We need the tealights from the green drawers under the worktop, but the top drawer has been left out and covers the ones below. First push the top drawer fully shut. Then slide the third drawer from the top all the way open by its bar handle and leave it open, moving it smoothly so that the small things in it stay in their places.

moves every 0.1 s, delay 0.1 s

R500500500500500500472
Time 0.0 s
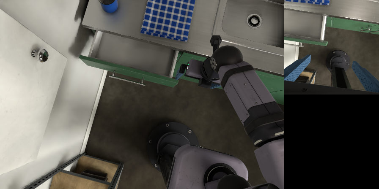C584 R552681283501600500597499475128e569586212

R498502500500499499500
R494505500501496498460
R486510500503492495473
R479516499505488492466
R472522499506484490500
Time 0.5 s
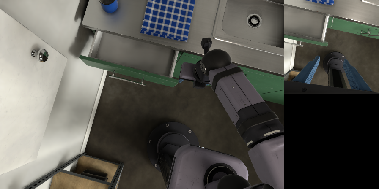C584 R548684283506600503598494484058e567586213

R467525500507481488472
R464526500508479487500
R463526500508479488482
R463526500508480488500
R463526501508479488500
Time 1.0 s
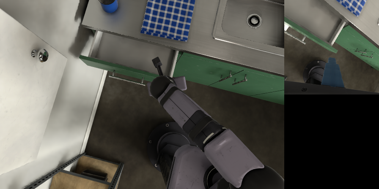C584 R529698283525594522594471518000e554590216

R462526501508479487500
R462526501508479487500
R462525501508479488500
R462525502508479488500
R462526503508479488500
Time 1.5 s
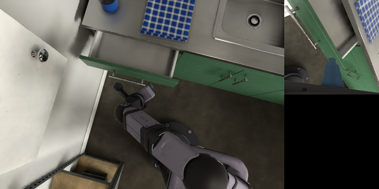C584 R508713284533582548571445545000e533601218

R462528505507479487500
R462529507507479487500
R464530510508479488500
R470529514508480489500
R478527518507482490500
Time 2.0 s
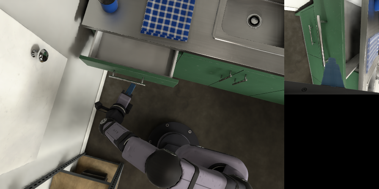C584 R487729288528565570534425556000e514622216

R488520517505486493500
R496512514503491495500
R500505509501495498500
hold
R501500501500500500500
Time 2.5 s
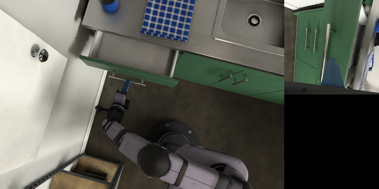C584 R483736295521558579515418556000e510634218

hold
hold
R501501502
R502504506
R503507511
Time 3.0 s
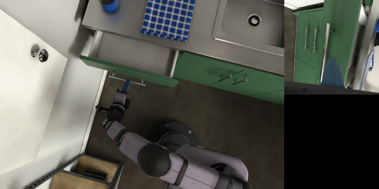C584 R483737295521558579515418556000e510634219

R503508515
R504509517
R505508517
R505505521
R506502526
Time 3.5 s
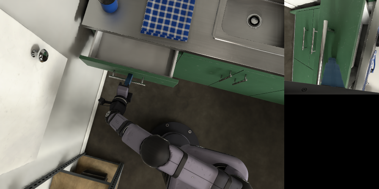C584 R485741304521558579515418556000e511639224

R508502536
R509502542
R510502544
R510502544
R510502544
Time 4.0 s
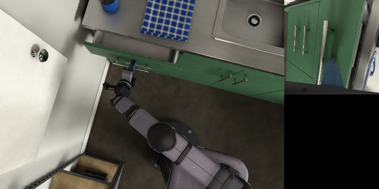C584 R491741323521558579515418556000e516644233

R510501544
R510501541
R508501536
R507501530501499501500
R506500525
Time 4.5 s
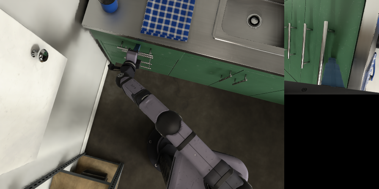C584 R496741345521558579515418556000e523655242

R505500520
R503500515
R500500507
R500500505
hold
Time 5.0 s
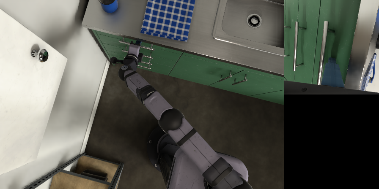C584 R498742351521558579515418556000e526663245

hold
R499497501500500500500
R498494496499500500500
R495489485497500501500
R493489472495500501500
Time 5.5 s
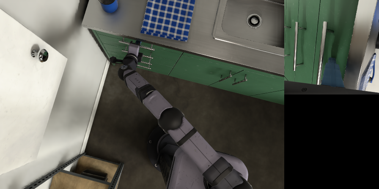C584 R498740350521559578515419557000e526660245

R491495464494500501500
R493506461493500502500
R500518471493500502500
R507524485493500501530
R509522494495501501500
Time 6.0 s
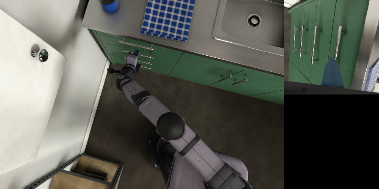C584 R494741334518567572517426565000e523645241

R506514498497501501500
R503506499
hold
hold
hold
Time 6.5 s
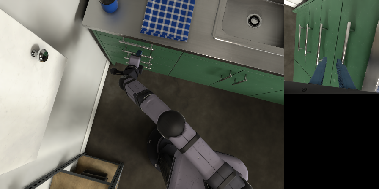C584 R497748333518571568518429568030e523647242

hold
R501501500
R501505500e500504500
R500510500e500510500
R499514501e501514499
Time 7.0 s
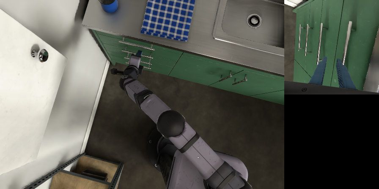C584 R497749333518571568518429568030e523648242

R500518501e501517499
R500522500e500521500
R500523500e500522500
R499522500e499522499
R500521500e500521500
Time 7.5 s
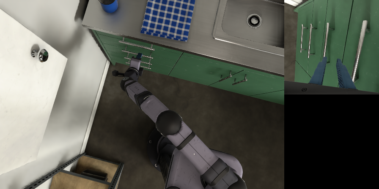C584 R497761333518571568518429568030e523658242

R500520500e500520500
R500520500e500520500
R500519500e500519500
R500520500e500520500
R500521500e500521500
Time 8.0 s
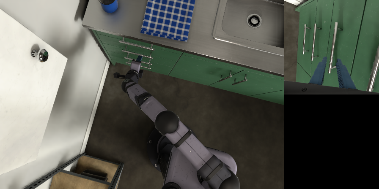C584 R497772333518571568518429568030e523670242

R500522500e500522500
R500522500e500522500
R500522500e501521500
R500521500e500521500
R500519500e500519500
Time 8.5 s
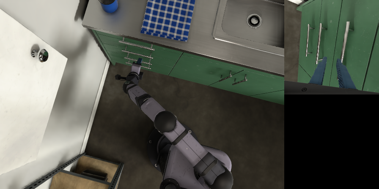C584 R497784333518571568518429568030e523682242

R500518500e500518500
R500519500e500519500
R500519500e500519500
R500518500e500518500
R500518500e500518500
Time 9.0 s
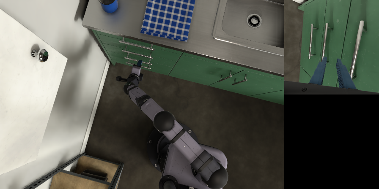C584 R497795333518571568518429568030e523693242

R500519500e500519500
R500519500e500519500
R500519500e500519500
R500517500e500517500
R500513500e501513500
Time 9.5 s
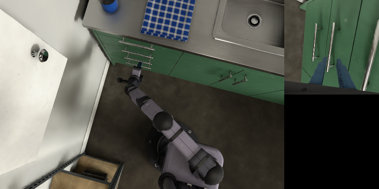C584 R497805333518571568518429568030e523703242

R500508500e501509500
hold
hold
hold
hold
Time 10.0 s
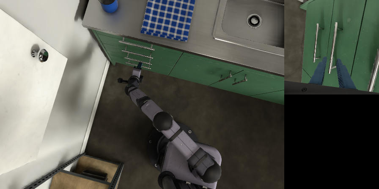C584 R497808333518571568518429568030e524707242

hold
R500502502
R500505505
R501510509
R502513514
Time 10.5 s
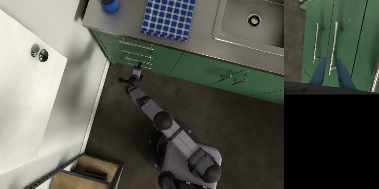C584 R497809334518571568518429568030e524709242

R503517518
R504519520
R504518518
R502515515
R501510511501499500500
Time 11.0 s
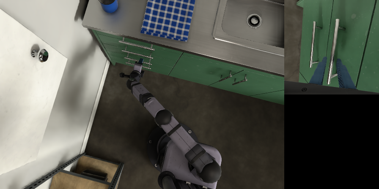C584 R500818344519571568518430569030e527725245

R501507507
hold
hold
hold
R500500500500500500470
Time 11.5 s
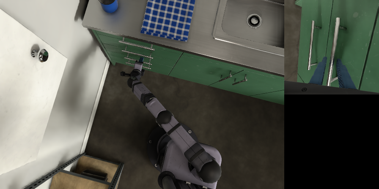C584 R500821346518571568518429568030e529735244

hold
hold
hold
hold
hold
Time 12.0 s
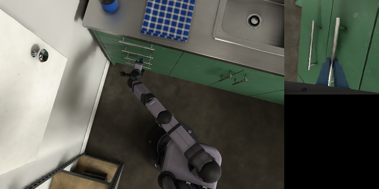C584 R500821346518571568518429568012e529735244

R500500499
hold
R499500497
R499500494
R498500492
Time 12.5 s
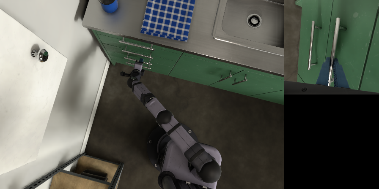C584 R500821346518571568518429568012e529734245

R498500490
R497500487
R497500485
R497500484
R497500484
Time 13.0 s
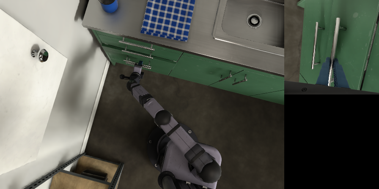C584 R498821341518570569518429568012e526727244

R497500483
R497500482
R496500480
R496500479
R496500477
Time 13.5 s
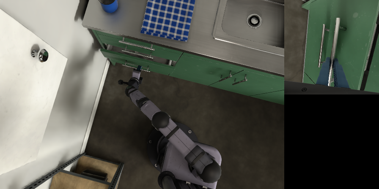C584 R496821332517570569518429568012e523720242

R496500476
R496500475
R496500474
R496500473
R496500473
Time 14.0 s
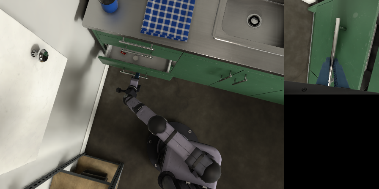C584 R493821321517570569518429568012e518713238

R496500474
R496500473
R496500473
R496500473
R497500473
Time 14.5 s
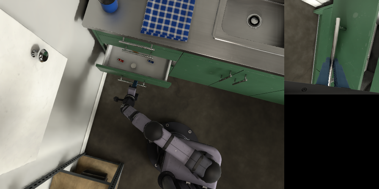C584 R489821306517570569518429568012e514709231

R497500473
R497500473
R497500474
R497500473
R497500473
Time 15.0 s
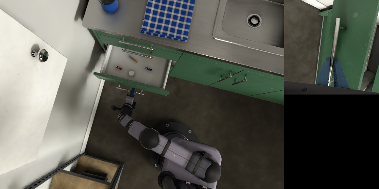C584 R485821292517570569518429568012e509706224

R497500473
R497500473
R497500473
R497500473
R497500473
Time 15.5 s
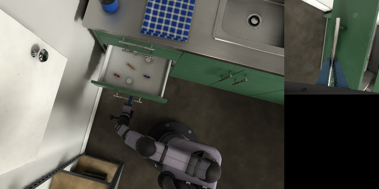C584 R481821278517570569518429568012e506705215

R497500473
R497500473
R497500473
R497500473
R497499473
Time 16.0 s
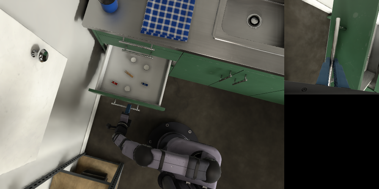C584 R477821264517570569518429568012e503704207

R497499473
R497499473
R497499473
R497499473
R498499474
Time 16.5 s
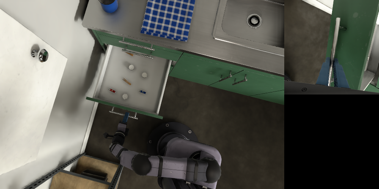C584 R474821250517571569518429568012e501705197

R498499476
R498499477
R499499479
R499499481
R500499482
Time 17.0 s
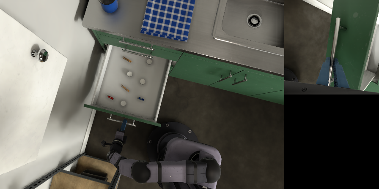C584 R471821239517571569518429568012e500706190

R500499484
R501499485
R501499487
R501499489
R502499491
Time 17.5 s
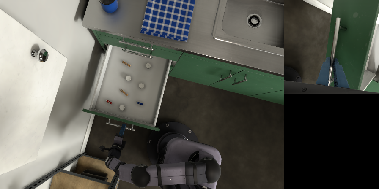C584 R469821232517571569518429568012e500707185

R502499493500501499500
R502499493
hold
R502499492
hold
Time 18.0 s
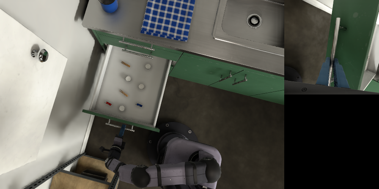C584 R469821231517570569518429568012e500708184

hold
R502499493499501499518
R503499495
R501498499
hold
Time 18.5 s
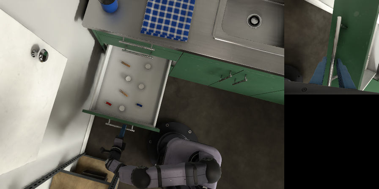C584 R469820230518571568518429568030e500707183

R500499500
R499495496499500500500
R498491492498500501500
R497484488496500501500
R496475485494500502540
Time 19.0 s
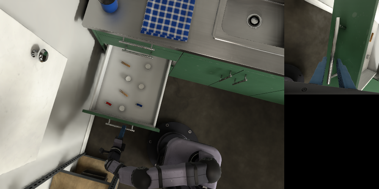C584 R469818228518572567518431570030e501705183

R496465485493500502540
R497459487492500502540
R497461489492501502540
R498468492493501501540
R498478494495500500529
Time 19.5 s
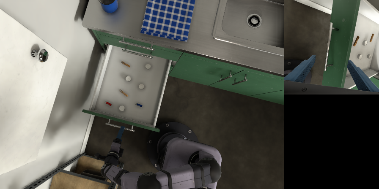C584 R467798220514582556521442579110e507684183

R499486496497500500500
hold
R500498500
hold
R500500500
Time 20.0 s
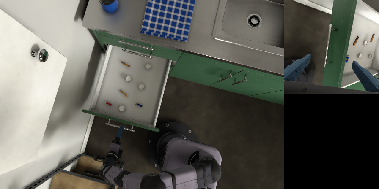C584 R467793219514584553521446581128e510678184

hold
hold
hold
hold
hold
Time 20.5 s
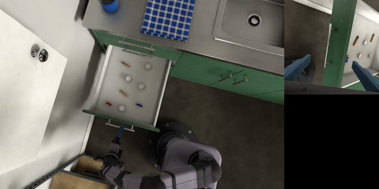C584 R467793219514584553521445581128e510678184

hold
hold
hold
hold
hold
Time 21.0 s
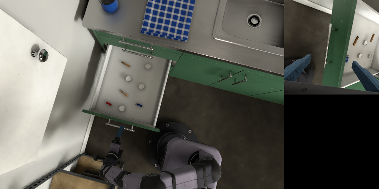C584 R467793219514584553521445581128e510678184

hold
hold
hold
hold
hold
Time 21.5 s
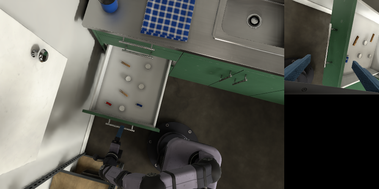C584 R467793219514584553521445581128e510678184

done
